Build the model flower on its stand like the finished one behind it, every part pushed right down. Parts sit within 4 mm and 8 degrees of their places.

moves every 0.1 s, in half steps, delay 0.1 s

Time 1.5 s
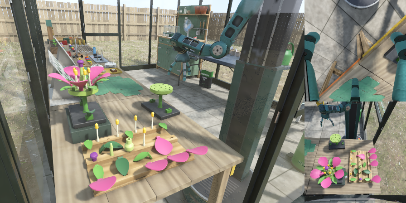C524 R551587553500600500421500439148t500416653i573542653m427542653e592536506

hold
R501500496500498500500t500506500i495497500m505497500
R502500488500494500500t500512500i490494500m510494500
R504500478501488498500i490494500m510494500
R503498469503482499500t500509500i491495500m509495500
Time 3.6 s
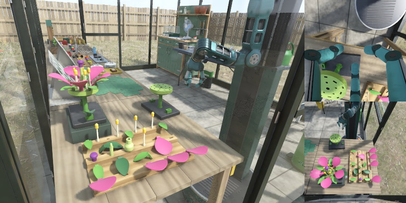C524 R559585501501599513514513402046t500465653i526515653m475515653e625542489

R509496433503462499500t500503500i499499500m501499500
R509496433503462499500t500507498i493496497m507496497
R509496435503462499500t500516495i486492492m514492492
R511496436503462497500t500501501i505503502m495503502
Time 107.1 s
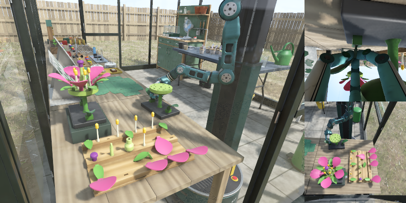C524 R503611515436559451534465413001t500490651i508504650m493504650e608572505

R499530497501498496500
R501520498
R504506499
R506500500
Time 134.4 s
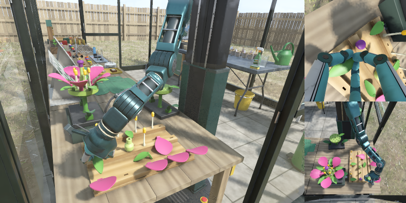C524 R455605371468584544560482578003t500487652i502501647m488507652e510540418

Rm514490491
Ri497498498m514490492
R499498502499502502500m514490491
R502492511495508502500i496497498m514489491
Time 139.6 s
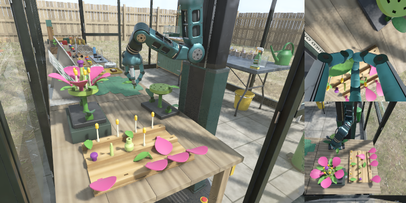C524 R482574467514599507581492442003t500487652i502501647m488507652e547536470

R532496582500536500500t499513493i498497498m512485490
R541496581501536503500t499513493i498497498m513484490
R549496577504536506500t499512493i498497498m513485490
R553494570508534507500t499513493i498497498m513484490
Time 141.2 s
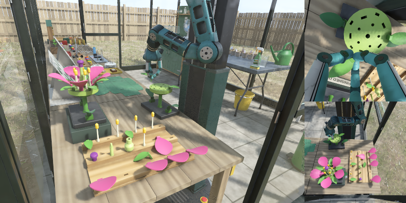C524 R503575498509600504542500409004t500487652i503502647m488507652e559531445

R501530503496498501500t499511494i500498499m510488492
R502514501t499511494i500498499m510488492
Rt499511495i500498500m510488493
R500500500t499511495i500498500m510488493
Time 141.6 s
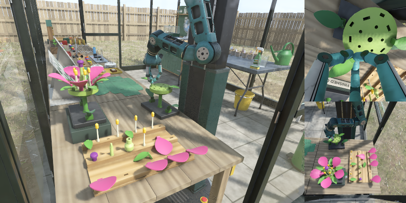C524 R503581499509600499544495410003t500487652i503502647m488507652e557531443

Rt499511495i500498500m511488493
R500502500501500498500t499510495i500498499m511488493
R498506499500500494500t499509495i500498499m510488493
R498510499501500492500t499508496i500498500m510489494
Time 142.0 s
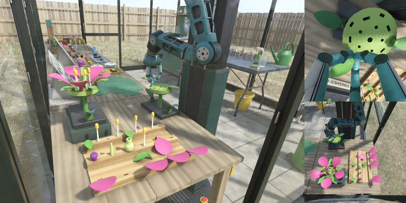C524 R503581499509600499544495410004t500487652i503502647m488507652e557531443

R498512499t499509495i501498500m509489493
R500512500t499510495i500498499m510489493
Rt499509495i500498499m510489493
Rt499511494i498497497m512488492
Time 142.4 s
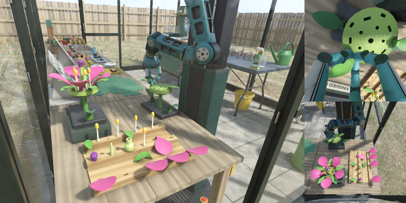C524 R503584499513599500544494410003t500487651i503502647m488507652e557532445

Rt499513493i495495496m514486490
Rt499514493i493494495m515485489
R500506500t499517490i490492492m520483485
R502512501t499518489i489492491m520482484
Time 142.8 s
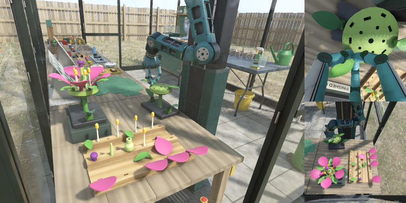C524 R503584499513599500544494410002t500487651i502501646m488507652e557532445

R503514499t499518490i490493492m520482485
R503514499t499517491i491493493m519482486
Rt499517490i490493492m519482485
Rt499517490i490493492m519482485
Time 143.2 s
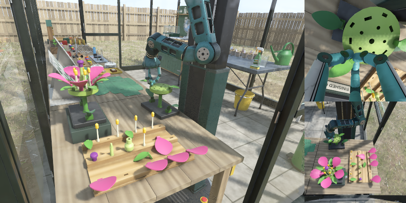C524 R503585499512599500544495410001t500488651i501501646m489507651e557531445

Rt499517490i490493492m519482485
R503506499t499510495i495496496m511490493
R500502500t500501500i499500500m501499500
R500496500499500502500t500499500i501500500m499500500
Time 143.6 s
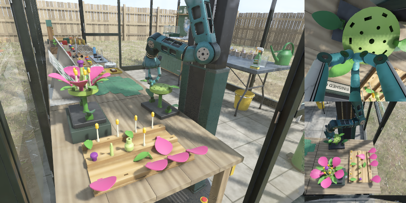C524 R503585499512599500544494410002t500487651i501501646m488507651e557532445

R504486499499496508500t500499500i501501500m499501500
R506476500499494515500t500498499i502501499m499501499
R506470500500492517500t500498499i503502500m499501499
R502474501501494515500
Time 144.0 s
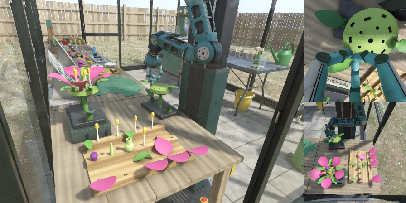C524 R503582499507600499546496411006t500485651i502501646m486508652e557530441

R500486500t500498500i506504503m498501500
Rt500498501i509505505m498501501
Ri509505505m498501501
Rt500498501i508504504
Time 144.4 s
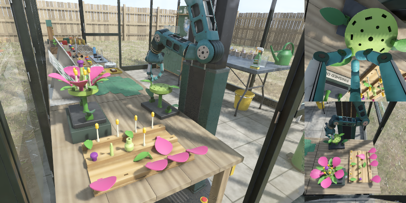C524 R503578499500600500548500412015t500482651i510506649m484509652e556529436

Rt500503501i501500503m503498501
R500498500
R500496500m504498500
R497498501499500502500t500505500i495497500m505497500
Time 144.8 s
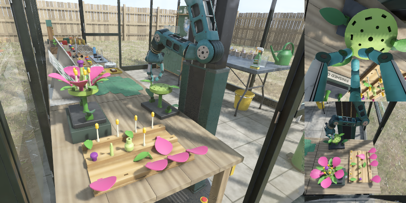C524 R503578499500600500548499412015t500484652i513508653m486508653e556529436

R493500502t500505500i495497500m505497500
R491502501t500505500i495497500m505497500
R494502500t500505500i495497500m505497500
R494502500t500505500i495497499m505497499
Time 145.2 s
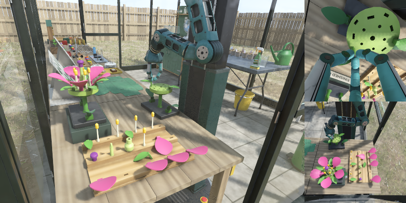C524 R502578499500600499548499412003t500489652i508505653m491505653e556529436

R496506501t500505500
R497512501t500504498i494496497m506496497
R498516499t500504497i493496496m507496496
R501522498t500508496i487493493m512493493
